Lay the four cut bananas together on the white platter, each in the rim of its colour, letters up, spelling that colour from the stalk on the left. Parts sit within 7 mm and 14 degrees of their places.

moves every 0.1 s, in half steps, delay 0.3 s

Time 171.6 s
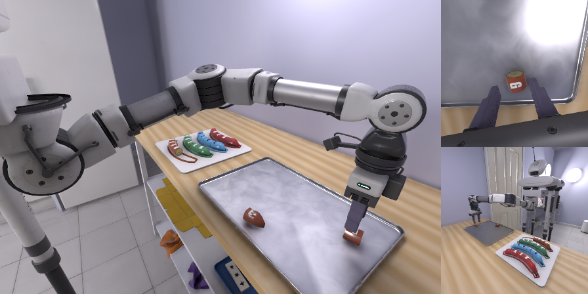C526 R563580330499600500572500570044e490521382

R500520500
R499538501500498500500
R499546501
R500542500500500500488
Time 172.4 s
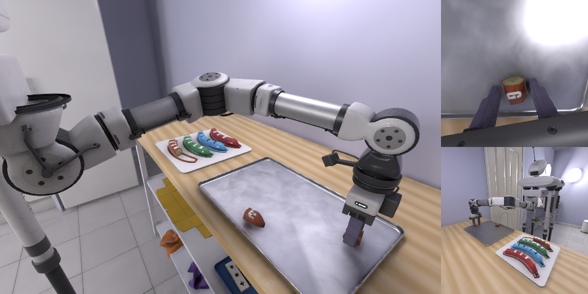C526 R564590330500600500571500570044e490526383

hold
hold
hold
hold
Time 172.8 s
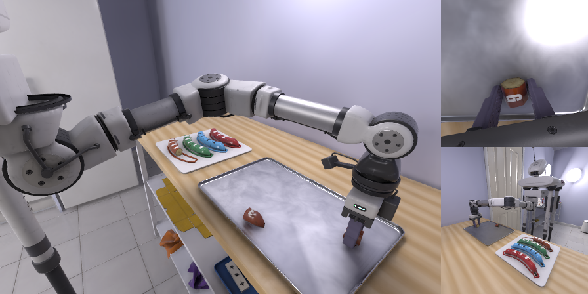C526 R564590330500600500571500570033e490526383

hold
R500486500
R500470500
R497456503
R493448507
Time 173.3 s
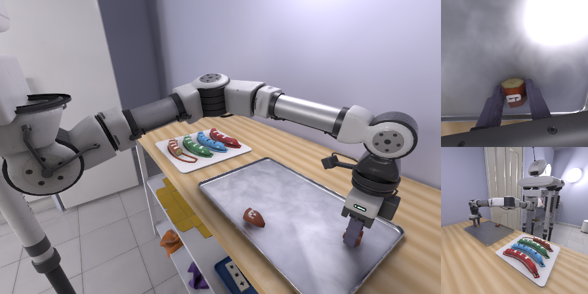C526 R564590330500600500571500570032e490525383

R477452522
R458464537500498500500
R442472552
R429478563500498500500
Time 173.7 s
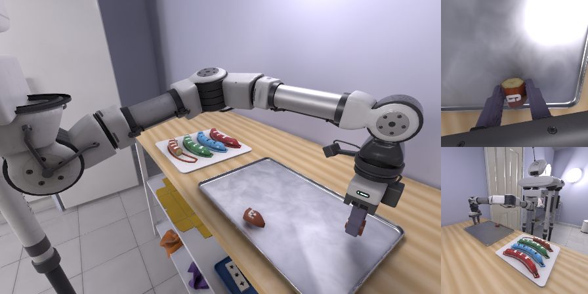C526 R563581331500600500571500570032e488520385

R422488567
R420496570
R421500572499498501500
R421500572
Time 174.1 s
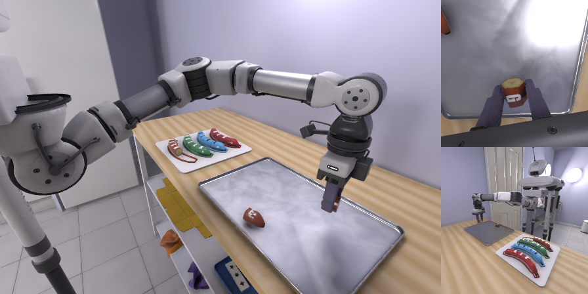C526 R549575343501600500570499571032e474515399

R420500570500498500500
R420500570
R420500570500498503500
R421500572500498503500
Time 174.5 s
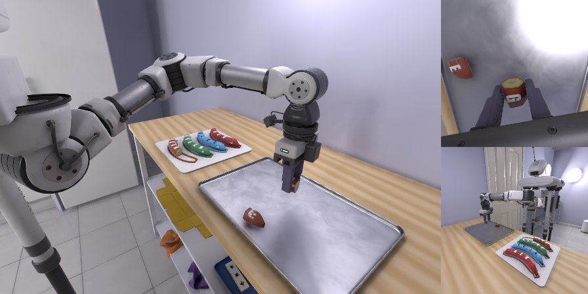C526 R532575358501600500570500572032e455514412

R423500570
R421500569500498500500
R420500570
R420500570e396518513
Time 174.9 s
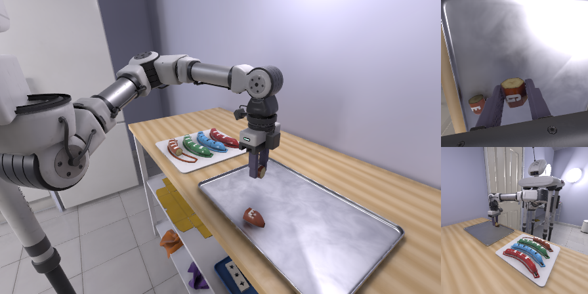C526 R516575373501600500569500573032e434514420

R423500570500498503500
R421502572
R420500570500498500500
R420500570500498500500
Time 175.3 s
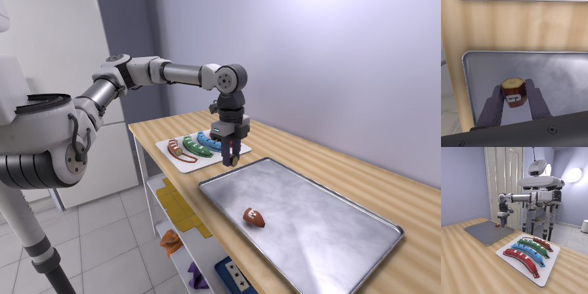C526 R498575388501600500568499573032e411517423

R421500572
R423500570
R425504567500498500500
R429510563
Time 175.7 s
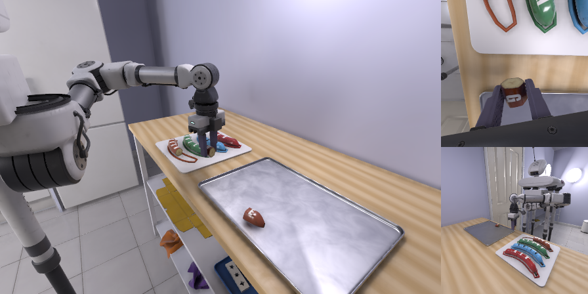C526 R481575404501600500567500574032e389521420

R437516554500498503500
R448518545
R465516533500498500500
R477512522
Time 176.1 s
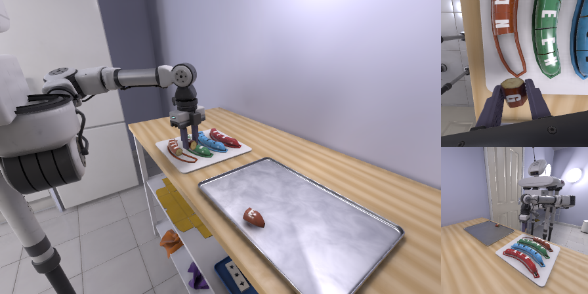C526 R466576418501600500566500575032e374525414

R488506510
hold
R500500500
hold
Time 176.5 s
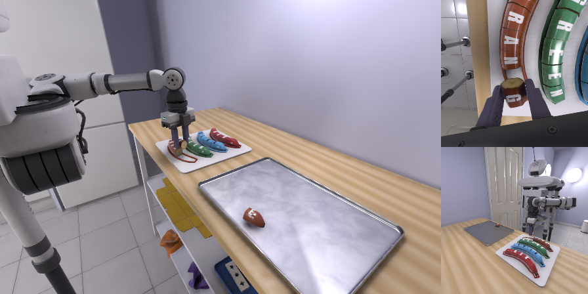C526 R459579424500600500565500576032e369527412

R500502500
R501514499
R500526500
R500534503500502500500
R497536503
